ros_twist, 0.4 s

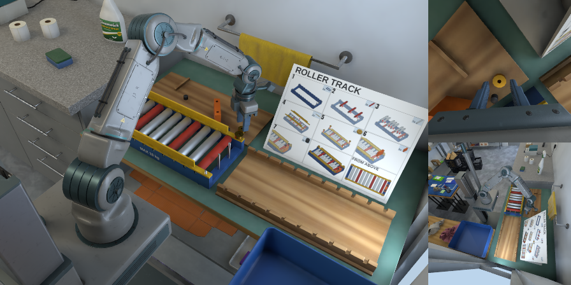R 619 -88 50, 0 0 -100, -58 -81 0, 40. Base. Camera -247 -539 912, 59 39 -70, 56 -83 1

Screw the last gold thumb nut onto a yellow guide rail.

twist: {linear: {x: 0.000, y: 0.000, z: -0.053}, angular: {x: 0.00, y: 0.00, z: 0.00}}
gripper: {position: 0.040}
cmd_vel: {linear: {x: 0.000, y: 0.000}, angular: {z: 0.000}}
